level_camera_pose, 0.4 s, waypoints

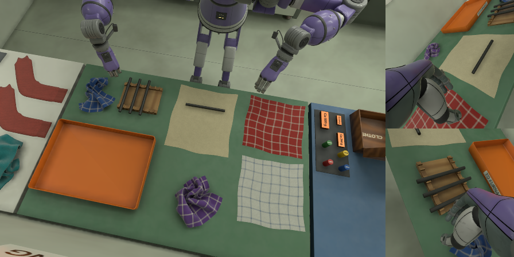R -353 861 671, -14 91 39, 35 41 -84, 26, tips 15 26 124, 21 67 125, 4 67 125, -12 68 121. L 324 809 550, 1 100 0, 65 0 76, 45, tips 15 -17 124, 21 -77 126, 4 -77 125, -12 -78 122. Base. Camera 971, 2 93 38, 100 -2 0
R412715418486591539535541416026t500500500i500500500m500500500r500500500 L581702388501600500565500576045t500500500i500500500m500500500r500500500 B500500500

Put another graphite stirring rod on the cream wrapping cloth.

R427720408492597525573522436026r500499500 L581702387501600500565500576045i500501500m500501500r500501500
